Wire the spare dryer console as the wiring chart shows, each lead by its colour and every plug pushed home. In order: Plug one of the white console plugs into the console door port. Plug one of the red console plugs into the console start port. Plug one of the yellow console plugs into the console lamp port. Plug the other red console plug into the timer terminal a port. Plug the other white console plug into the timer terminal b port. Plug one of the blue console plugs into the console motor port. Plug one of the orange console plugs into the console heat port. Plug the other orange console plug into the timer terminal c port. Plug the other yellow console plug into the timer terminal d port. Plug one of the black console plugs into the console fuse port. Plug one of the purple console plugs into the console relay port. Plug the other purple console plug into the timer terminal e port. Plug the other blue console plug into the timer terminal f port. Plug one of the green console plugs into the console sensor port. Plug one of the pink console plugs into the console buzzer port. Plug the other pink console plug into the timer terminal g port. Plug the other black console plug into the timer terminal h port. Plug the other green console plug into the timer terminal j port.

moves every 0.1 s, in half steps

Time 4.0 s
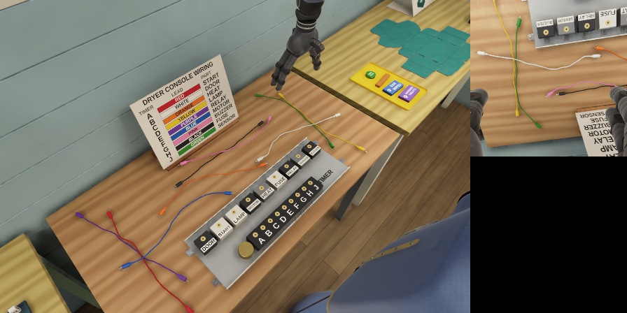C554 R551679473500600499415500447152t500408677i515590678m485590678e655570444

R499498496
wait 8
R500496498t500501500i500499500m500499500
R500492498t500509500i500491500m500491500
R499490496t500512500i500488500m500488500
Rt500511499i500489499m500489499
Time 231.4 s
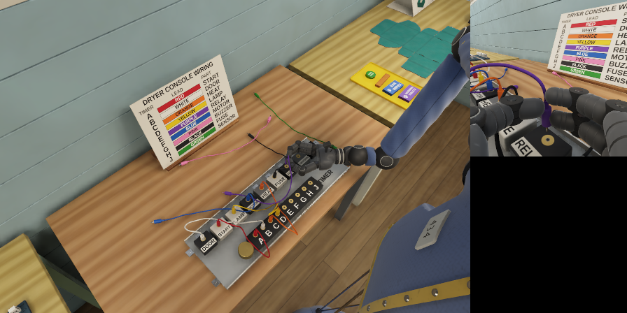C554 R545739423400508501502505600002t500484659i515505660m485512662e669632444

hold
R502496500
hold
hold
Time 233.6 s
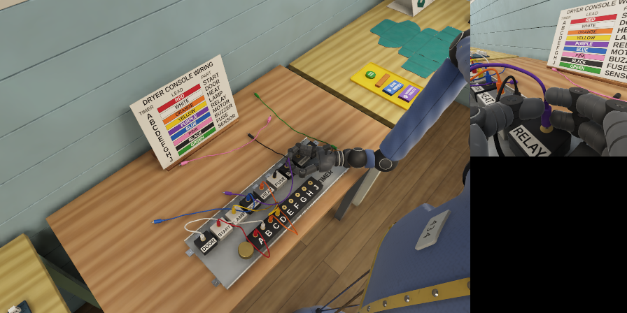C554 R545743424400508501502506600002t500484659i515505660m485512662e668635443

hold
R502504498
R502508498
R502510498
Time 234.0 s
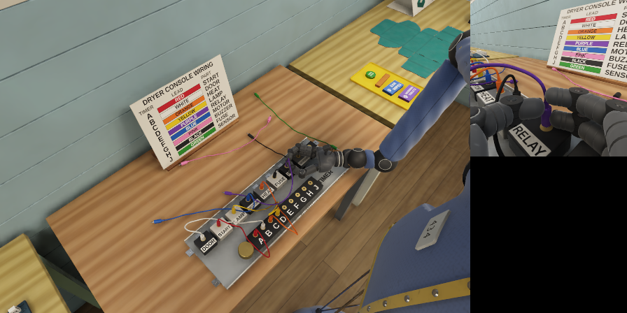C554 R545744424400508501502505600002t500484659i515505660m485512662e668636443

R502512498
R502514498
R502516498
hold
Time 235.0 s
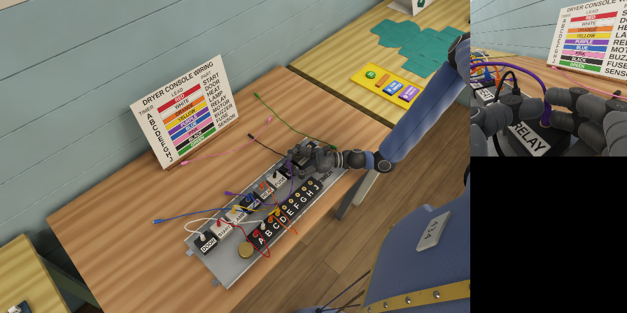C554 R545745424400508502502505600002t500484659i515505660m485512661e668637443

R502504498t500496500i500510501m500506499
R502500498t500488500i500520500m500514499
R502496498t500485501i500517499m500512498
Rt500488501i500516499m500514499
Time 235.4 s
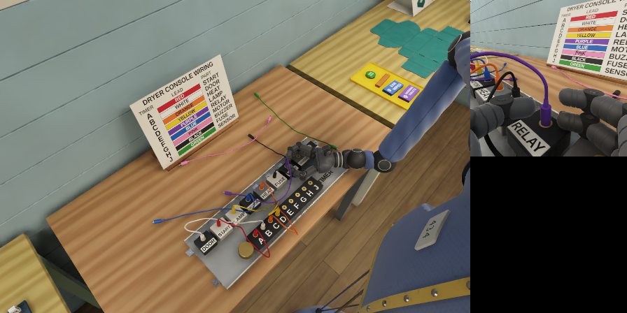C554 R545745424400509502502505600029t500471659i515523660m485523659e668636443

Rt500493501i500510500m500514500
Rt500496501m500512501
Rt500497499m500509500
Rt500499498
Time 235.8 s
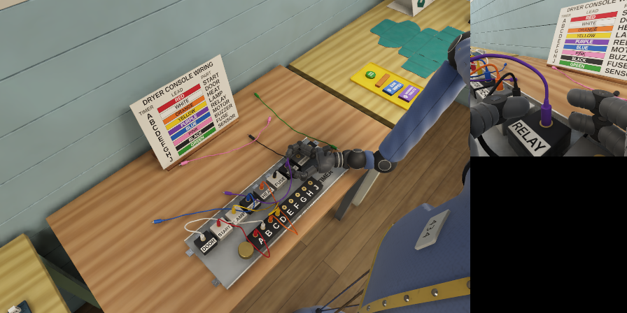C554 R545745424400508501502505600045t500466659i515530660m485536660e668637443

Rm500502500
Rm500499500
R504496497t500501500m500497500
R522488496m500496500
R540476494m500496500
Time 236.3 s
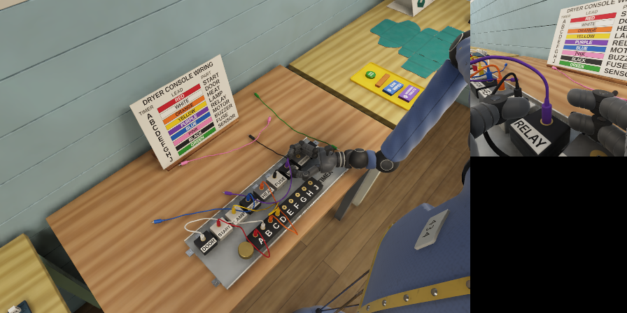C554 R548744424400509501502505600042t500467658i515530660m485534660e669636443

R545446493505500497500m500496500
R539418492513498493500t500501500
R523396493522496487500
R507388493531494481500
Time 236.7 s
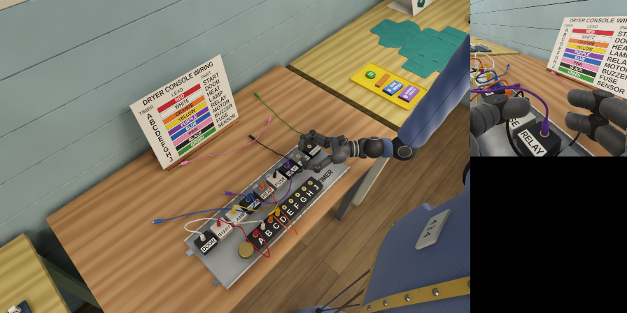C554 R555727423401516502501493600040t500468658i515530660m485531659e674616446

R498386492538492478500
R496388491542488475500
R481392486545486470500
R450400476550482467500e521366481
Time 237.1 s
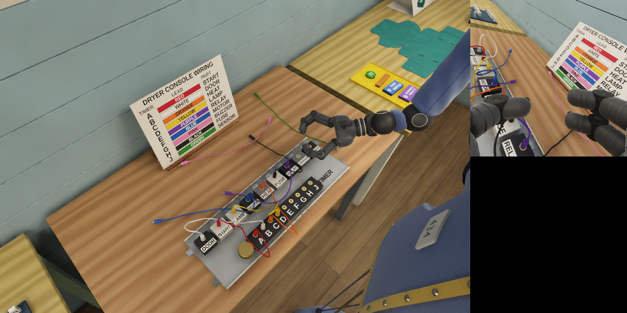C554 R552705421406535502489463592040t500468658i515531660m485531659e679583446

R421422465554476464500
R404456458552472463500
R399484457549470461500
R409496464542470467500
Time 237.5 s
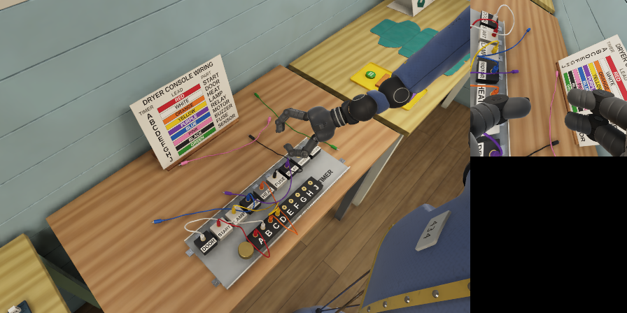C554 R532698412418557502459439568040t500468658i515531660m485530659e680576445

R425500471535472470500
R433500471531474473500t500500501
R437498470529474474500
R441500473526476476500
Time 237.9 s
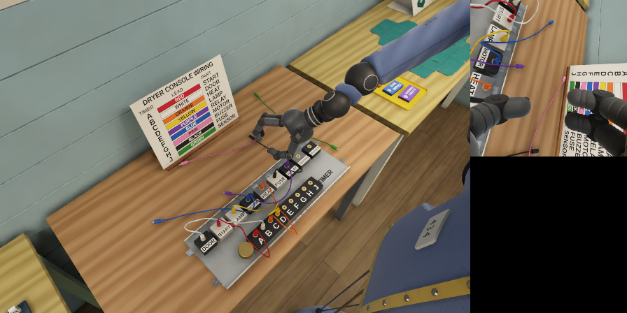C554 R518698407429571502437436543040t500468659i515531660m485530659e673593449

R444500477524476477500
R444502477522476477500
R444502475521474475500
R444502475521474475500
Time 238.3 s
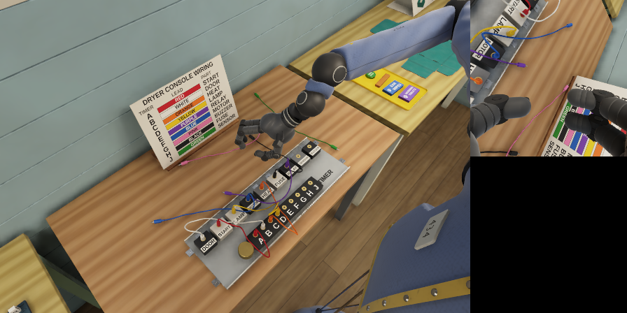C554 R506699403441580502421441519040t500468659i515531660m485530659e655617454

R444502475521474475500
R441504473520472476500
R441518473519468474500
R443536471520464469500
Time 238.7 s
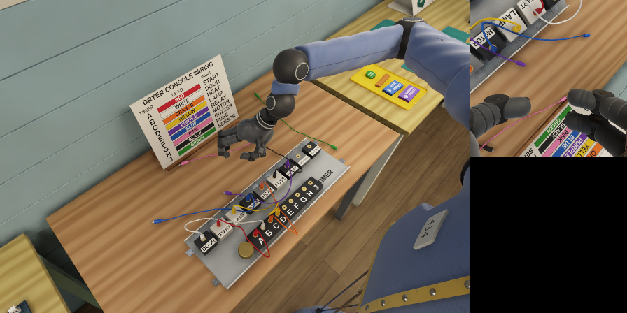C554 R493702398454589502411454493040t500468659i515531660m485530659e625634456

R445550470520460467500
R462578475519456465500e368514494
R486606482517452464500e395474503
R502620491516452466500e409454506
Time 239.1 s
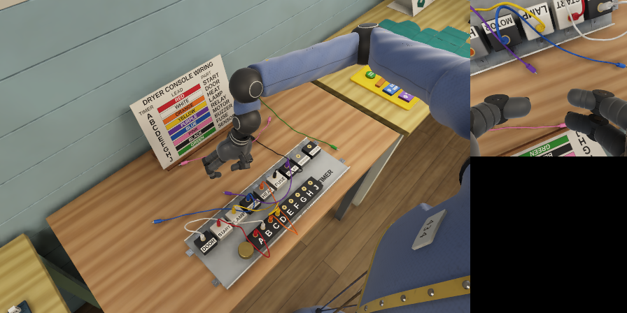C554 R487721395476597503412479458040t500468659i515531660m485530659e596638455

R509624494512454469500e413452504
R511618496507460474500e420458498
R509604496504468479500e433476493
R507582496502482487500e457500488
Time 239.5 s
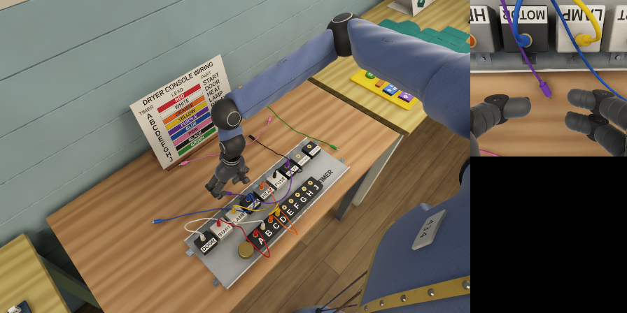C554 R489746395493600504425497434040t500468659i515531660m485530659e578629455

R505560495501492494500
R503532495
R501510496
hold
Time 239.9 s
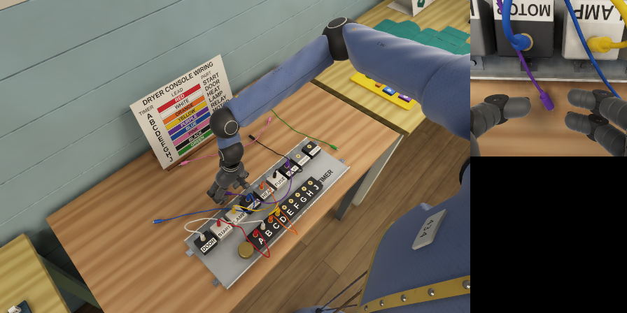C554 R490752394495600503426498433040t500468659i515531660m485530659e575632453

hold
R500496498
hold
R502498498497500496500t500505500i500495500m500494501
R502502498489494488500m500490501
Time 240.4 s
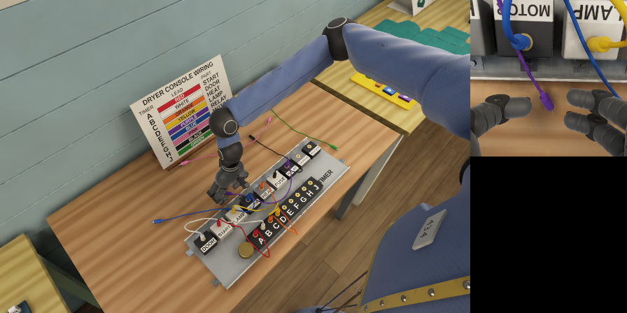C554 R490752394496600502426499433035t500470659i515528660m485528660e575632453

R500504498481490479500t500505500i500495500m500495500e469480498
R500504498477488476500t500503500i500495500m500495500e456470497
R500504500477490476500t500502500i500495500e458476494
R502504500477490476500t500503500m500498500e455482491
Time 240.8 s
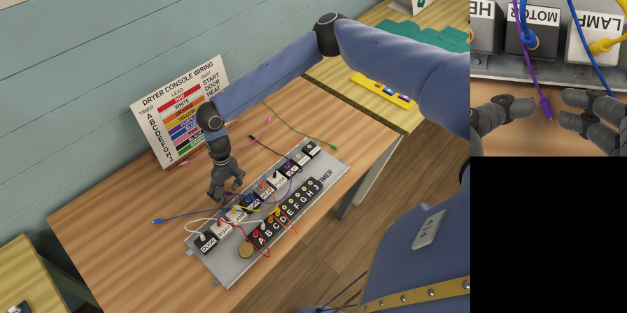C554 R490754394513598486432499427025t500474659i515522660m485521660e568628452

R502504500480490482500t500504500e453480489
R502506500490494490500t500501499m500498499e468484492
R502508498t500501500m500499500e481486496
R502508498t500501500e487488498
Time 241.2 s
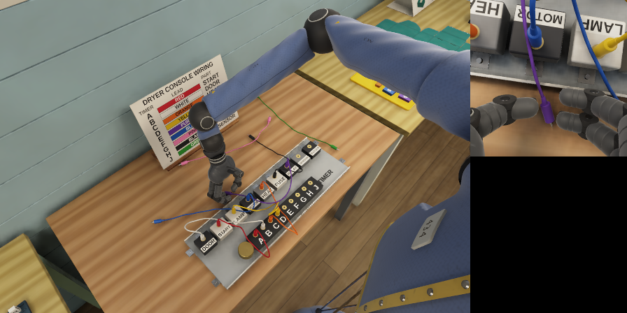C554 R491756394521596480434498425021t500477659i515521660m485520660e561624451

R500506498m500501500e489492498
R502508498500500500500e493500497
R501506496
hold
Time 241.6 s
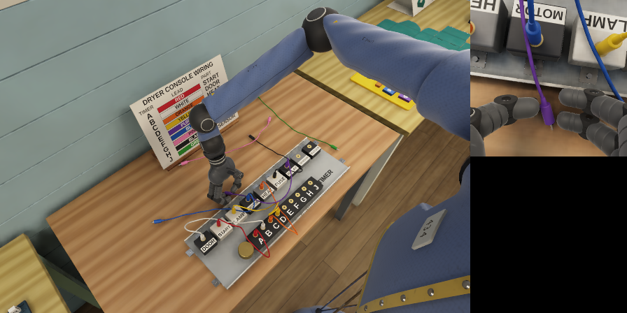C554 R490758394521596479434498425021t500478659i515521660m485521660e559623450

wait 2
Ri500500501
hold
R501500496
Ri500501501
R502496498
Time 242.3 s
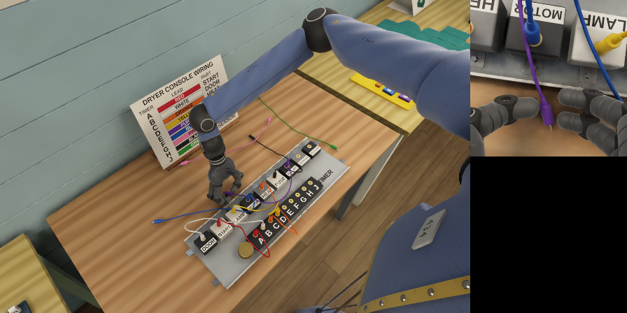C554 R490758394520596479434498425020t500478659i515520660m485521660e559623450

hold
hold
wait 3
R501500496t500503500i500497500m500497500
Rt500505500i500495500m500495500
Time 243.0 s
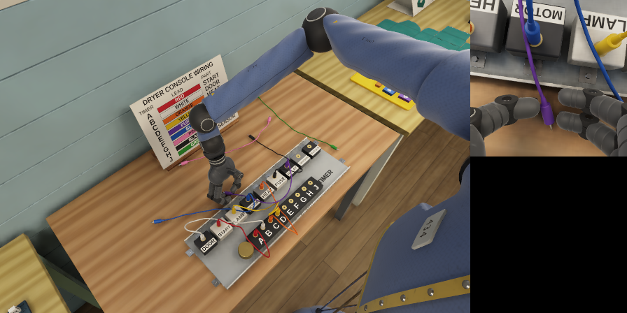C554 R490758394520596479434498425018t500479659i515519660m485520660e559623450

R502500498i500495500
Rt500504500i500495500m500495500
Rt500498500i500495500m500501500
Ri500495500m500501500
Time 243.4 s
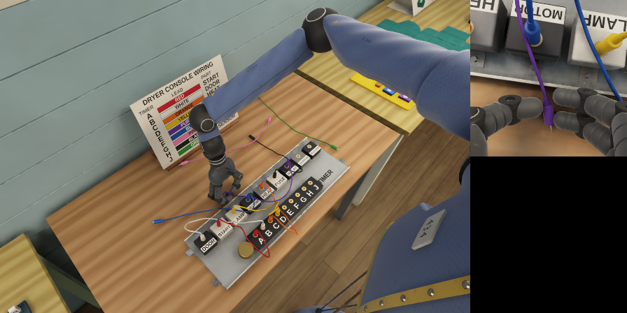C554 R490758394520596480434498425012t500481659i515513660m485518660e559623450

Ri500495500
Ri500495500
Rt500501500i500501500
Rt500504498i500500499m500498499
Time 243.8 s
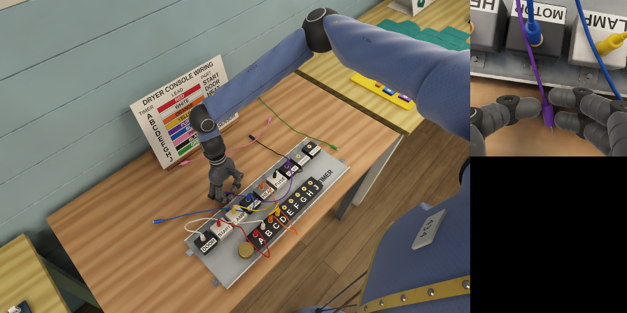C554 R490758394520596480434498425011t500480659i515510660m485518660e559623450

Rt500506497i500499498m500496498
hold
Rt500501500i500499500m500498500
Rt500502500i500498500m500498500
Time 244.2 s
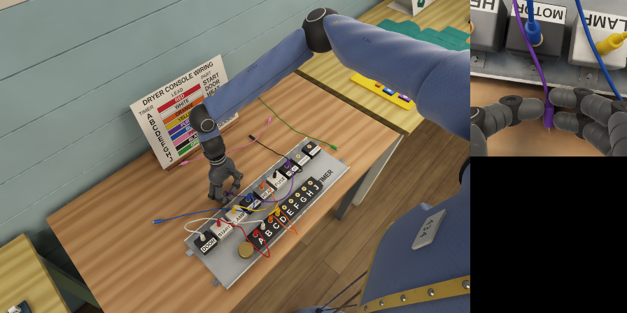C554 R490758394520596480434498425007t500483658i515509659m485517660e559623450

Rm500497499
Rt500503499i500497499
Rt500504499m500496499
R500494498
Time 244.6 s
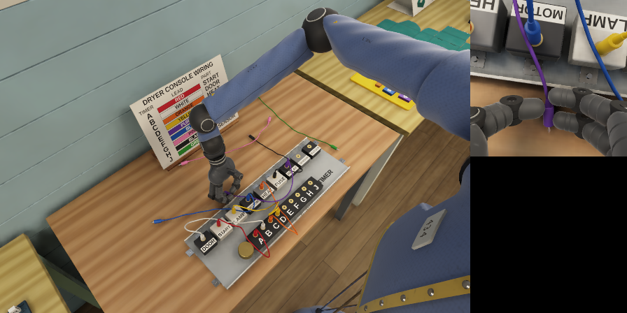C554 R490758394520596480434498425006t500484658i515509659m485516660e559623450

R500480498i500497499
R502462498t500504498m500496498
R501440496500504502500i500496499
R499420494503512505500e522448520
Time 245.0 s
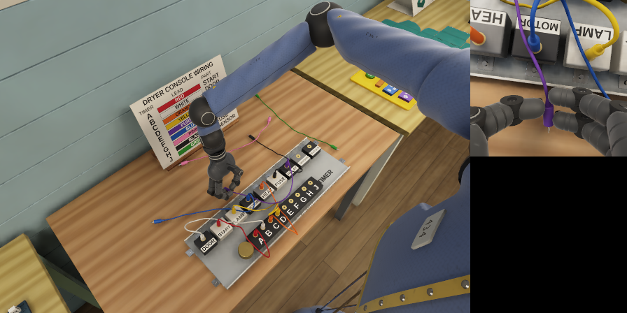C554 R490749394519596480433497426005t500484658i515509660m485516660e561620452

R498402492507528513500i500496498m500495498e541428528
R495392487508544519500t500505498e572438534
R493388485506560527500e603466534
R492388483502568532500m500495498e621486530
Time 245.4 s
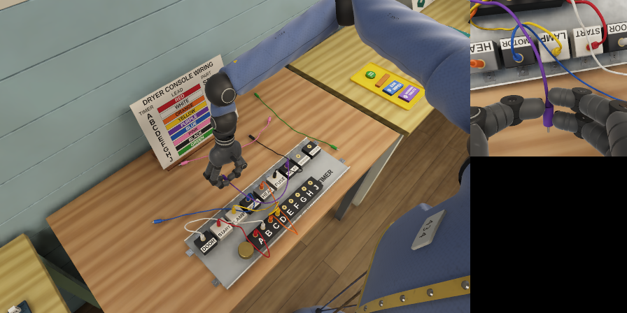C554 R488727392496598483412488454005t500484658i515508660m485515660e576607459

R506396480499570533500i500495497e630492527
R520410476493570536500t500506497e637494519
R540436467485570538500e653504511
R557460462479568539500e668514502
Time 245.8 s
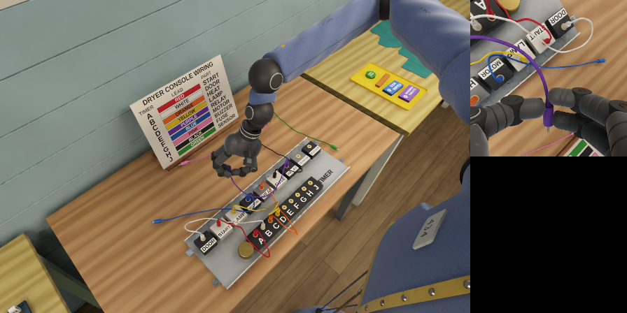C554 R493710387463592487407463504005t500484658i515508660m485515660e603606463

R564478464475562538500
R563486469473556536500
R560492475472548534500
R553492481473540530500
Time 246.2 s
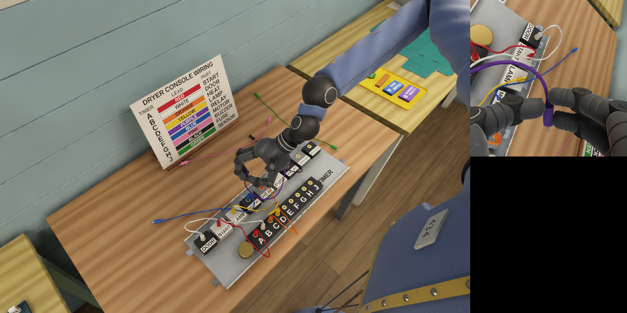C554 R505706381438578491428448546005t500485658i515508660m485515660e635610461

R550492484475534528500
R544494487477530525500
R541496492480524522500
R535496493482518520500
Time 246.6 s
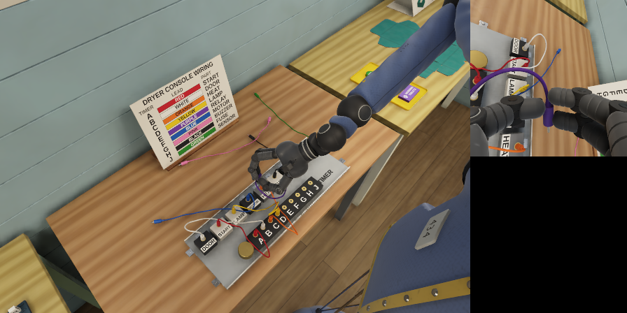C554 R513704379425566494448447567005t500485658i515508660m485515660e655609456

R533498493481516518500
R533498493483516518500
R535498493481518518500
R547500488474520524500
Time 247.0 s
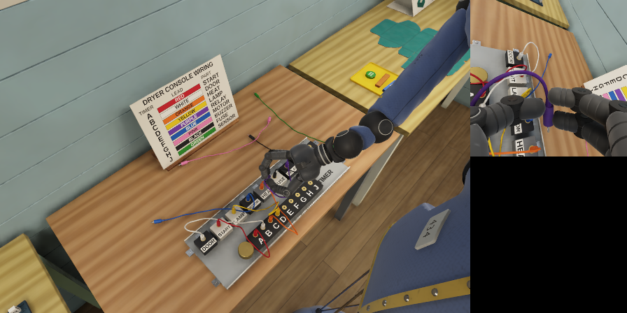C554 R520703378417555495464453581005t500485658i515508660m485515660e663609453

R563502487467524529500
R571512489464526532500
R566542495455526538500
R559576500448524543500e468598492
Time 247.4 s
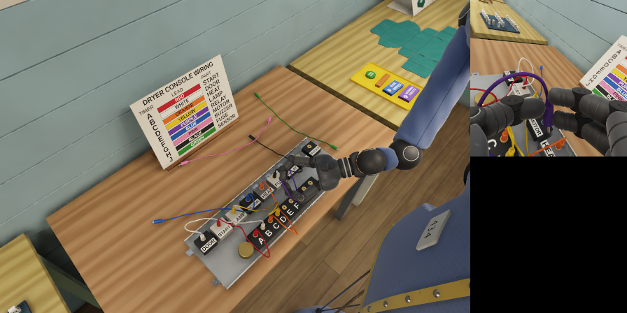C554 R534708377406533498490475596005t500485658i515508660m485515660e667615450

R544602505448520543500
R526614507453516538500
R513608503467510527500
R506594499483504516500
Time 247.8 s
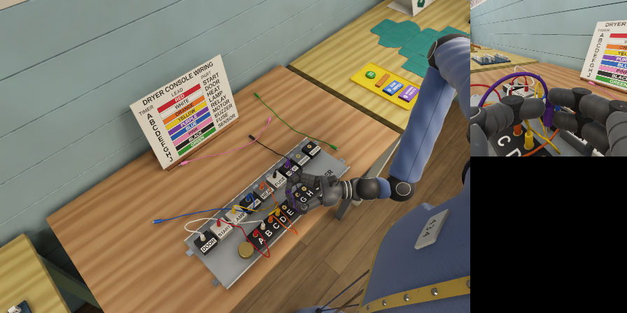C554 R539730379400509501501504600005t500485658i515508660m485515660e657641446

R503574495493502506500
R501554496e498542480
R501528496500502500500e507522486
hold
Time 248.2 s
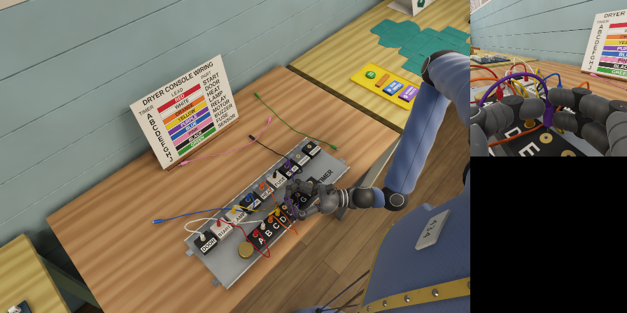C554 R539739379400507501501506600005t500485658i515508660m485515660e655651442

hold
hold
R500498498
hold
R500498498
R500498498
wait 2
R499498496
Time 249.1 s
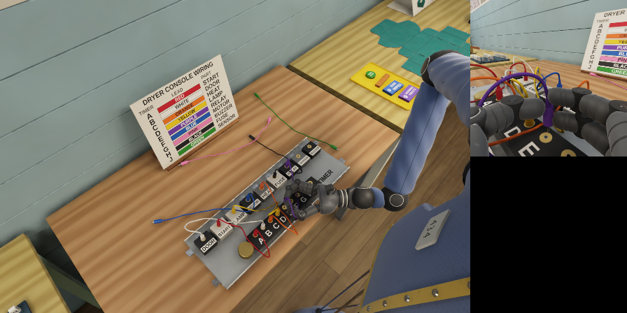C554 R539740379400508501502506600005t500485658i515508660m485515660e655651442

R499502494
R498506492
R499508494
R499508496
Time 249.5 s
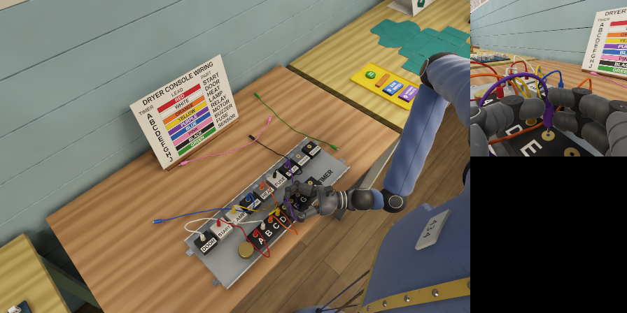C554 R538741378400508501502506600005t500485658i515508660m485515660e654653441

R500508498
R497506496
R497504496
R500504498
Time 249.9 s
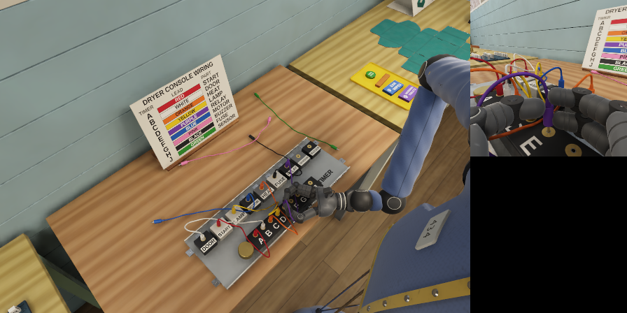C554 R538743378400508501502506600005t500485658i515508660m485515660e654655441

R502506498
R502506498
hold
hold
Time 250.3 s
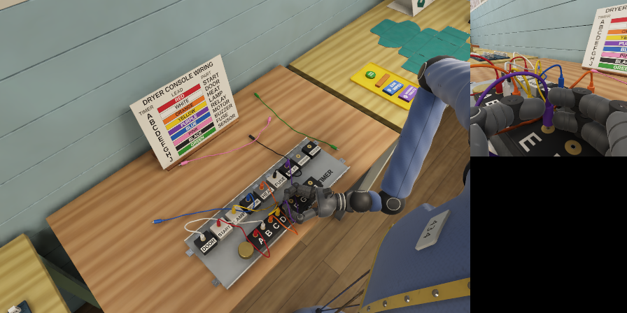C554 R538744378400508501502506600005t500484658i515508660m485515660e653655440

hold
R502496498t500505497i500496498
R502494498t500502499i500501499m500498499
R501492496t500499500i500506500m500500499
R501490496t500498500i500507500m500501500
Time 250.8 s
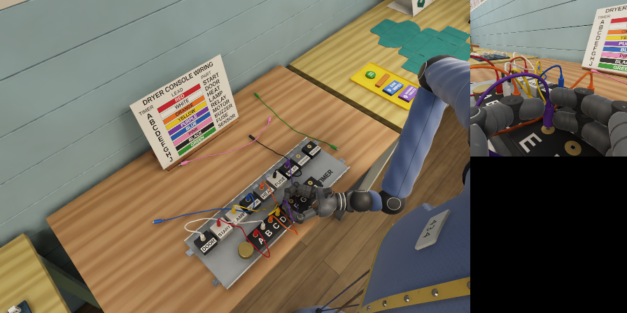C554 R538743378400508501502506600007t500484659i515512660m485516660e654655440

Rt500498500i500506500
R500496498
hold
hold
Rt500505500i500496500m500496500
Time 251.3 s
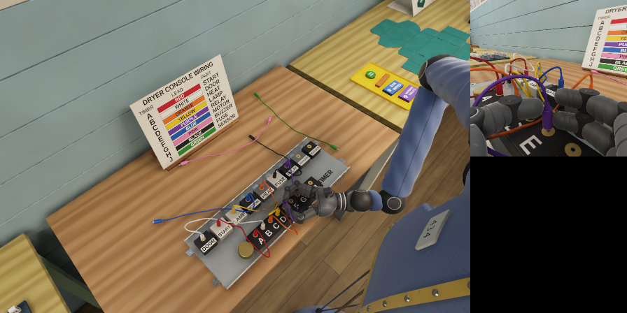C554 R538743378400508501502506600011t500482658i515516660m485516660e654654440

Rt500506500m500495500
Rt500501500i500496500m500499500
Ri500495500m500500499
hold
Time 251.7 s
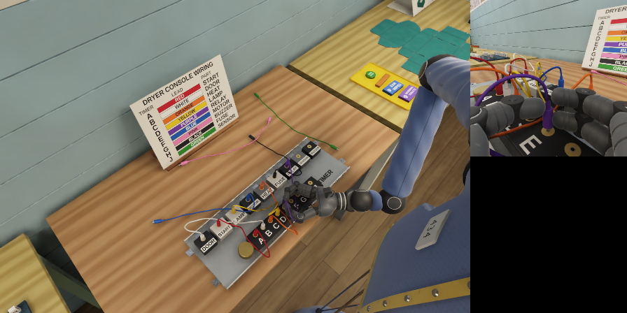C554 R538743378400508501502506600007t500484659i515511660m485515661e654654441

Ri500495500
Ri500495500
Ri500495500
Ri500499500
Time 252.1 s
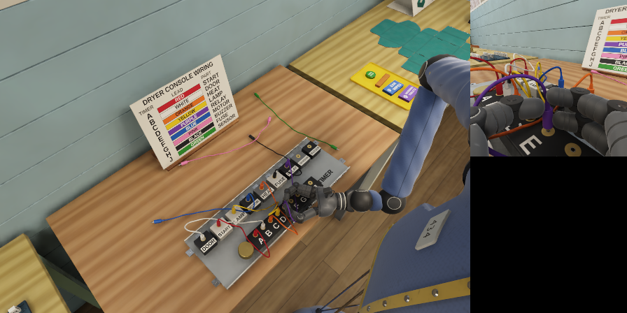C554 R538743378400508501502506600004t500484659i515506660m485516660e654654441

Rt500505498i500498499m500496499
Rt500507496i500496497m500494497
hold
Rt500506497m500495498
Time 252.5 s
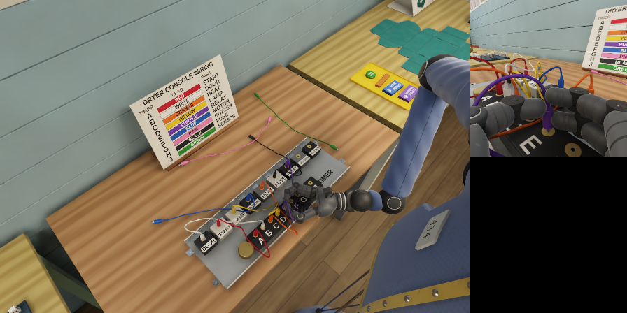C554 R538743378400508501502506600001t500486658i515505659m485514660e654654441

hold
Rt500506497i500496498
Rm500494498
Rt500507497
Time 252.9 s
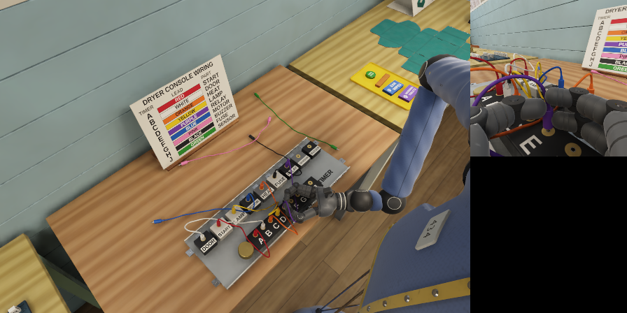C554 R538743378400508501502506600001t500486658i515505659m485515660e654654440

Ri500495497m500493497
hold
R500502498t500508496i500494497
R500506498
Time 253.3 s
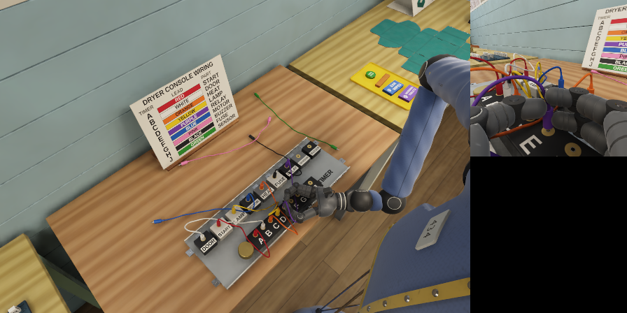C554 R538743378400508501502506600001t500486658i515505660m485514660e654655440

R502510498t500509495i500493496m500492496
R502512498t500510494i500492495m500491495
R502514498t500511494m500490495
R502516498t500512493i500491495m500489495
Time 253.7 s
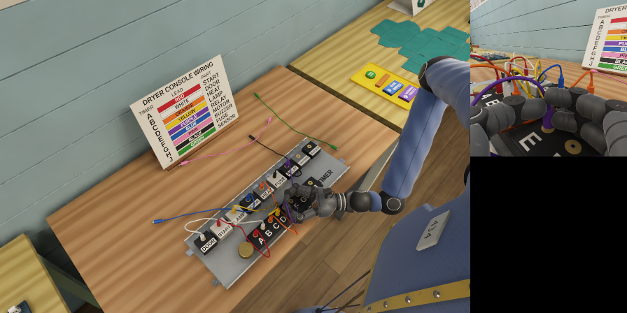C554 R538744378400508501502506600000t500487658i515505659m485514660e654655440

R499514496t500513493i500491495
hold
hold
R500508498t500510494i500494496m500491496
